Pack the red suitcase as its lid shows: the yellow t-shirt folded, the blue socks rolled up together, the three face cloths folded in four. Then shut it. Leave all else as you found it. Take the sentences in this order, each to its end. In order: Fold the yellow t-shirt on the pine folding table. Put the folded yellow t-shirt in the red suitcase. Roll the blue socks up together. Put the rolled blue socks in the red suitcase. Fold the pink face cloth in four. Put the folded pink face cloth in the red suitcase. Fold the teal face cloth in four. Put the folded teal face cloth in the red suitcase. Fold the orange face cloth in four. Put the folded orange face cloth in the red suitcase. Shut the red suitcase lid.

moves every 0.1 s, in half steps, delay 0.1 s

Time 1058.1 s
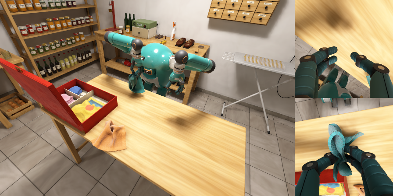C538 R485633484496600503583505444004t500483645i512503648m488504646e432580531 L550628431500600500402500481028t500523645i512478647m488478647e607598469

hold
hold
hold
hold
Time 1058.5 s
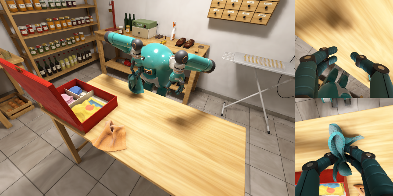C538 R485633484496600503583505444004t500483645i512503648m488504646e432580531 L550628431500600500402500481028t500523645i512478647m488478647e607598469

hold
hold
hold
hold
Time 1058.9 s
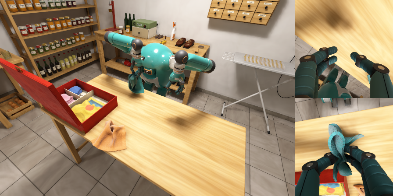C538 R485633484496600503583505444004t500483645i512503648m488504646e432580531 L550628431500600500402500481028t500523645i512478647m488478647e607598469

hold
R496500498501500503500
R490500498504500506500
R486500496506498511500
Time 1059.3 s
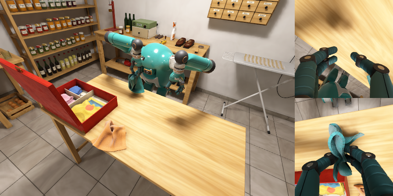C538 R484633484494600504583507444004t500483645i512503648m488504646e432580531 L550628431500600500402500481028t500523645i512478647m488478647e607598469

R485502495507498514500
R485502495508498515500
R485500495509498513500
R482500496509498513500e521496492
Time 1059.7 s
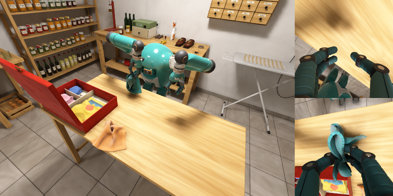C538 R480633483484598510582519446004t500482645i512503647m488504646e436580529 L550628431500600500402500481028t500523645i512478647m488478647e607598469

R482502496508498515500e520496494
R484502497507498514500e519498493
R485502495508498515500
R485502495508498515500
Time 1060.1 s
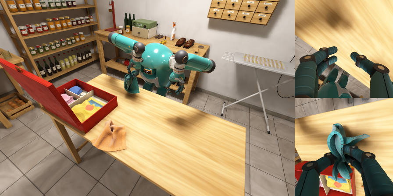C538 R476633482473595516580531449004t500482646i512503647m488504646e441579527 L550628431500600500402500481028t500523645i512478647m488478647e607598469

R482502496508498515500
R482502496509498513500
R484502497509498513500
R485502495508498515500
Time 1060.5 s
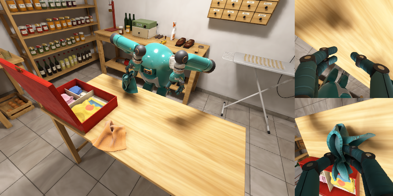C538 R472634481463590522577543452004t500482646i512503647m488503646e445581525 L550628431500600500402500481028t500523645i512478647m488478647e607598469

R485502495507498514500
R484502497507498514500e520498496
R482502496508498515500e523496498
R482500496509498513500e528492497
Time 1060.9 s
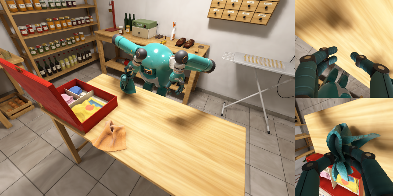C538 R469634481455586526573552456004t500482646i512502647m488503646e448581524 L550628431500600500402500481028t500523645i512478647m488478647e607598469

R485502495509498513500e529492500
R485502495508498515500e530492501
R484502497508498515500e533492500
R482502496507498514500e529494498
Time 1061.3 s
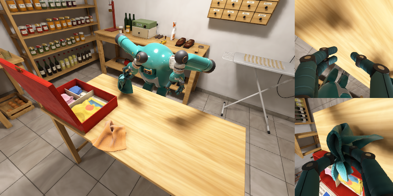C538 R464634480445577531567563461004t500481646i512502647m488503645e456579523 L550628431500600500402500481028t500523645i512478647m488478647e607598469

R485502495508498512500e528498497
R488500497507498510500e524500496
R490500498505500509500m500490496e518500499
R494500499502500505500e509500500
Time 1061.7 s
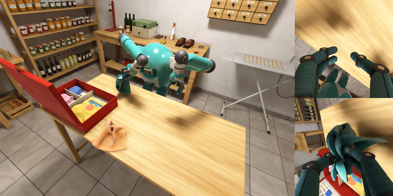C538 R461634479440572534563569465004t500481646i512502647m488503645e459579523 L550628431500600500402500481028t500523645i512478647m488478647e607598469

Re504498500
hold
hold
hold
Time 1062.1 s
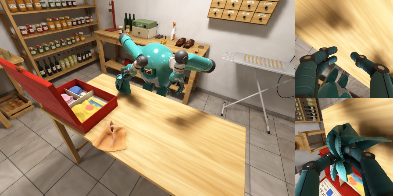C538 R461634479438571535562571465004t500481646i512502647m488503645e461579523 L550628431500600500402500481028t500523645i512478647m488478647e607598469

hold
hold
hold
hold
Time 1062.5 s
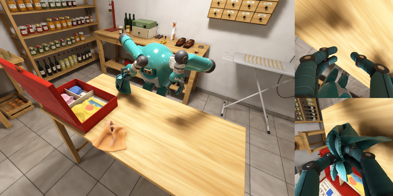C538 R461634479438571535562571465004t500481646i512502647m488503645e461579523 L550628431500600500402500481028t500523645i512478647m488478647e607598469

hold
hold
hold
hold
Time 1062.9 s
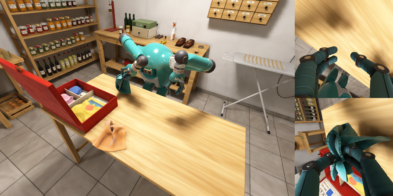C538 R461634479438571535562571465004t500481646i512502647m488503645e461579523 L550628431500600500402500481028t500523645i512478647m488478647e607598469

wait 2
R498508499
R499516497
R499522497
R498524499
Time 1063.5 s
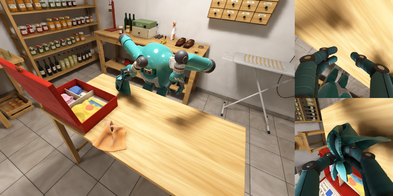C538 R461636479439571534562571465004t500481646i512502647m488503645e460580523 L550628431500600500402500481028t500523645i512478647m488478647e607598469

R497524501502498501500
R497522501
R501520507
R503518512
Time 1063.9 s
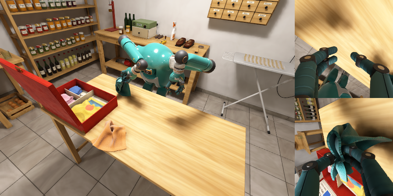C538 R460642479438570534562571466004t500481646i512502647m488503645e459582521 L550628431500600500402500481028t500523645i512478647m488478647e607598469

R504516520
R505514522
R507512523e497490505
R508512521e499490506
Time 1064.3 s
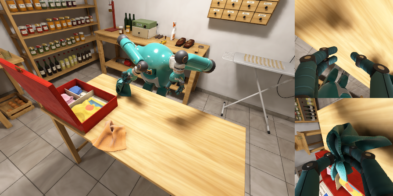C538 R461645483438571534562571466004t500481646i512502647m488503645e458581522 L550628431500600500402500481028t500523645i512478647m488478647e607598469

R508512521e495492506
R505512522e494494504
R508512521e496494505
R510510522e498494504
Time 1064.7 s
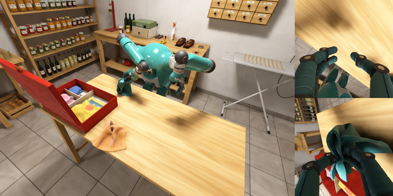C538 R463647487438571534562571466004t500481646i512502647m488503645e457579523 L550628431500600500402500481028t500523645i512478647m488478647e607598469

R510508522e498494504
R510508522e498494504
R510508520e500494504
R510508520
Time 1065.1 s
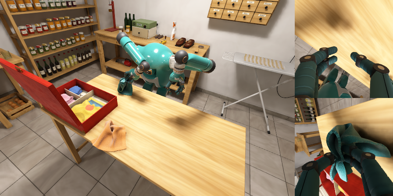C538 R465649492438571534562571466004t500481646i512502647m488503645e456578524 L550628431500600500402500481028t500523645i512478647m488478647e607598469

R509506518
R508502512
hold
hold
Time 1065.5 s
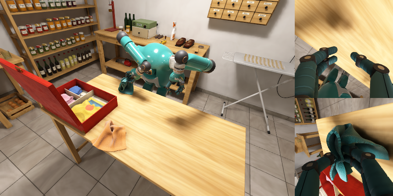C538 R467651496438571534562571466004t500481646i512502647m488503645e456577525 L550628431500600500402500481028t500523645i512478647m488478647e607598469

R500502500
hold
hold
hold
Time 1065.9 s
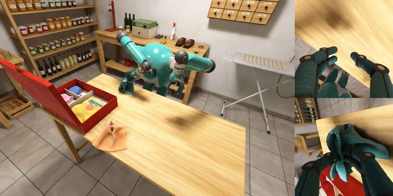C538 R467651496438571534562571466004t500481646i512502647m488503645e456577525 L550628431500600500402500481028t500523645i512478647m488478647e607598469

R503504499
R506508501499498497500
R509512500498494495500
R511514501498492495500
R513516501498492495500
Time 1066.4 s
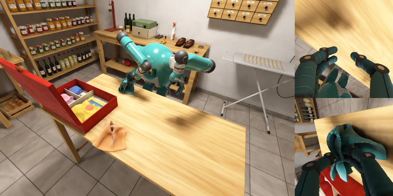C538 R468653496439573532565569467004t500481646i512502647m488503645e456577525 L550628431500600500402500481028t500523645i512478647m488478647e607598469

R513516500496492494500
R512514499496494494500
R511514501496494494500
R511514501497494492500
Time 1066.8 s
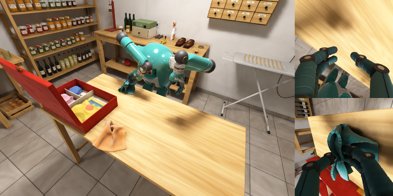C538 R471656496440576527569566468004t500481646i512502647m488503646e456578524 L550628431500600500402500481028t500523645i512478647m488478647e607598469

R512512499497494492500
R512512499499494493500
R512514499498492495500
R510514498496494494500
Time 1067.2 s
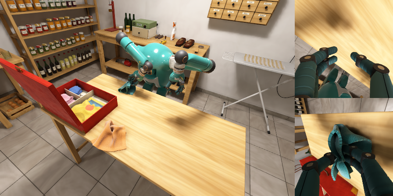C538 R473659496444579523573561470004t500481646i512502647m488503646e455578524 L550628431500600500402500481028t500523645i512478647m488478647e607598469

R510512498497496492500
R510512498498496490500e482512496
R510512498498496490500e478516494
R510512498497496492500e484510497
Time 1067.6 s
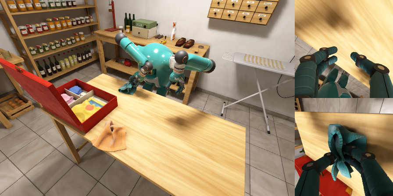C538 R476662495448583519578555472004t500482646i512502647m488503646e452580523 L550628431500600500402500481028t500523645i512478647m488478647e607598469

R510510498497496492500e490506498
R510510498497496492500
R510510498497496492500
R508508497497498492500
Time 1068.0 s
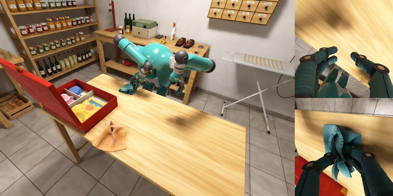C538 R478664495452586516582551473004t500482646i512502647m488503646e450581523 L550628431500600500402500481028t500523645i512478647m488478647e607598469

R505506498498498495500
hold
R503502499
hold
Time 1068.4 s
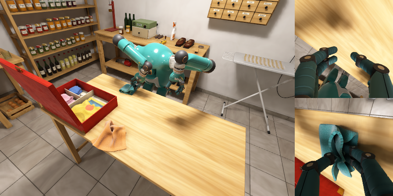C538 R479665494455588514584547473004t500482646i512502647m488503646e449582523 L550628431500600500402500481028t500523645i512478647m488478647e607598469

R500500500
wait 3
R497500501
R495502502
R492504503
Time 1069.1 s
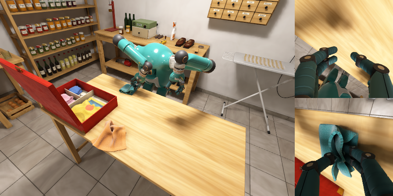C538 R479666494455588514584547474004t500482646i512502647m488503646e449582523 L550628431500600500402500481028t500523645i512478647m488478647e607598469

R490504502501500503500
R490504502
R490504502501498503500
R492504503501498503500
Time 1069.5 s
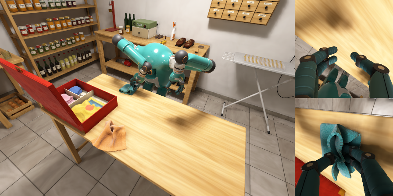C538 R477666495454588515583548474004t500482646i512502647m488503646e448582523 L550628431500600500402500481028t500523645i512478647m488478647e607598469

R495504502
R497502501
hold
hold
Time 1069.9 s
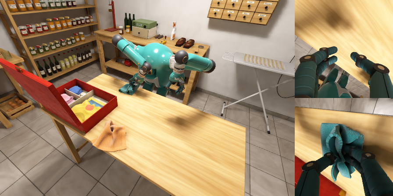C538 R476667495453587515583549474004t500482646i512502647m488503646e448582523 L550628431500600500402500481028t500523645i512478647m488478647e607598469

R504500500499500497500i500487493m500490495
R507498499t500509496i500498497m500500498
R510498498498500495500t500494499i500517500m500517501
R510498498498500495500t500484500i500524500m500527501
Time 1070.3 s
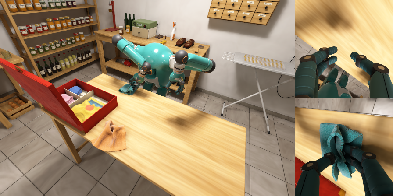C538 R477667495454588514584548474006t500482645i512505647m488506646e447582523 L550628431500600500402500481028t500523645i512478647m488478647e607598469

R507500499499500493500t500482501i500523500m500525501
R507500499499500493500t500488500i500520499m500518499
R505500498498500495500i500511500m500508500
R506498496498500495500t500499500m500503500
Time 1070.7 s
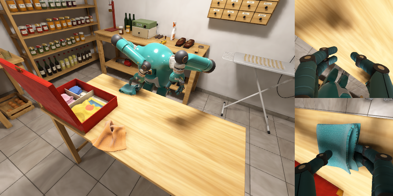C538 R479667495459590513586543473049t500465646i512531647m488532647e446582524 L550628431500600500402500481028t500523645i512478647m488478647e607598469

R506498496496500494500
R507498499497500492500
R507498499499500493500
R508498497498500495500
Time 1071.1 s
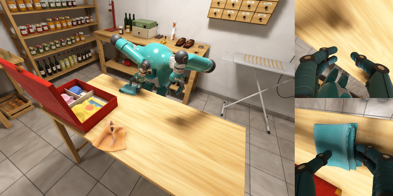C538 R480666494463592511588538473052t500465646i512534647m488534647e444582524 L550628431500600500402500481028t500523645i512478647m488478647e607598469

R506498496498500495500
R506498496498500495500
R508498497499500493500
R508498497499500493500
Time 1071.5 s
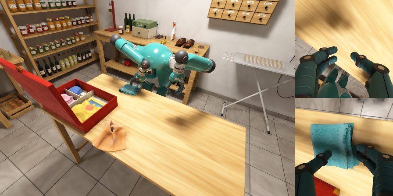C538 R482666493467594510590535472052t500465646i512534647m488534647e443582524 L550628431500600500402500481028t500523645i512478647m488478647e607598469

R508498497498500495500e498496504
R510496498498500495500e500492504
R510496498498500495500
R508496497498500495500
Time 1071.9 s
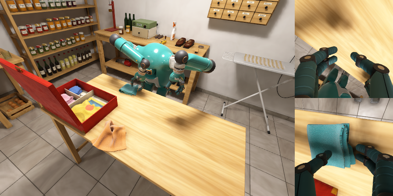C538 R484665493471595509591530472052t500465646i512534647m488534647e443582525 L550627431500600500402500481028t500523645i512478647m488478647e607598469

hold
R503500499499500497500
hold
hold
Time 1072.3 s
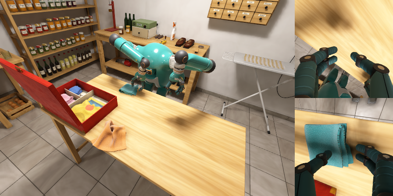C538 R485665492474596508592528471052t500465646i512534647m488534647e442582525 L550628431500600500402500481028t500523645i512478647m488478647e607598469

R500496500
R500494500
R503490499499500497500
R503488499
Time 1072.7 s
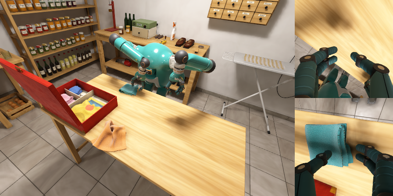C538 R485664492474596508592527471052t500465646i512534647m488534647e441581526 L550628431500600500402500481028t500523645i512478647m488478647e607598469

R503488499499500497500
R503488499499500497500
R503490499500500496500
R503494499
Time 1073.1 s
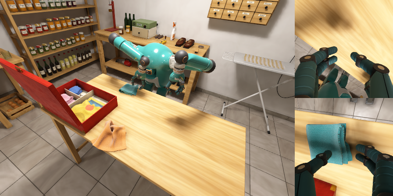C538 R486662492476597507592525471052t500465646i512534647m488534647e441581526 L550628431500600500402500481028t500523645i512478647m488478647e607598469

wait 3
R500500500
hold
hold
R498496504499500497500 L482504514503494499500
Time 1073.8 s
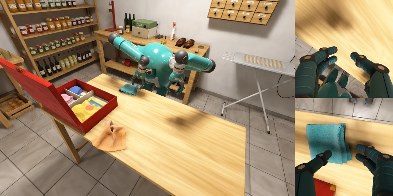C538 R486661492477597507593524471052t500465646i512534647m488534647e440580527 L550628431500600500402500481028t500523645i512478647m488478647e607598469

R498494508498500495500 L465510528506488496500
R494494513495500491500 L447516539509482495500
R493494515493500490500e464502516 L436520547510478493500
R492494516494500489500e460510515 L433522550511476494500
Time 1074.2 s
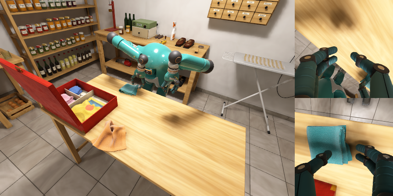C538 R485660494482598504594518471052t500465646i512534647m488534647e435580529 L540631438503600505405505469028t500523645i512478647m488478647e601598465

R492494516496500489500e460512515 L434522551511476494500e457494482
R493494515496500489500 L437524550511476494500e457492484
R493498515496500489500 L437526550511476494500
R493498515494500489500 L438530548511474494500
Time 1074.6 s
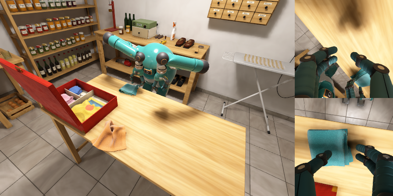C538 R484659498490600501595509470052t500465646i512534647m488534647e427581533 L526636450506599514412512453028t500523645i512478647m488478647e591597462

R493500515494500489500 L439530546511474494500
R493500515494500489500 L440530547511476494500
R493500515495498491500 L440532547511476494500
R493500515495498491500 L442534548511474492500
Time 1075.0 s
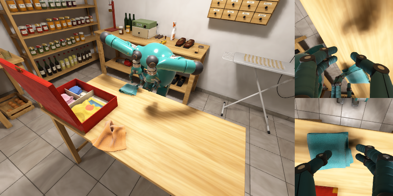C538 R483659500498600497595501470052t500465646i512534647m488534647e422582536 L514642459507597522422519441028t500523645i512478647m488478647e584598459

R494502513495500491500 L444536549511472492500e455504492
R491504514495500491500 L445538547511470494500
R491506514495500491500 L447538548511472494500
R491508514495500491500 L450542550512472492500
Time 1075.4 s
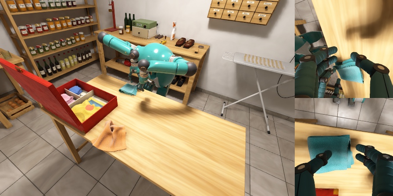C538 R482659503504600493595494471052t500465646i512534647m488534647e416583541 L502649469507595532437528428028t500523645i512478647m488478647e573600457

R492512512495500491500 L450544550511472492500
R491512514495500491500 L451546548510472493500
R491512514495498491500 L454546547510472493500
R495510511497498492500 L464538540509476495500
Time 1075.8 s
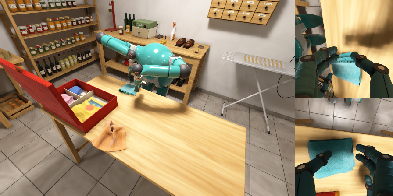C538 R480662506511599490595487471052t500465646i512534647m488534647e410585545 L491659480504592540455538419028t500523645i512478647m488478647e564604455

R497508507498500495500 L476528528506484496500
R498504504 L487514514503492499500
hold
hold
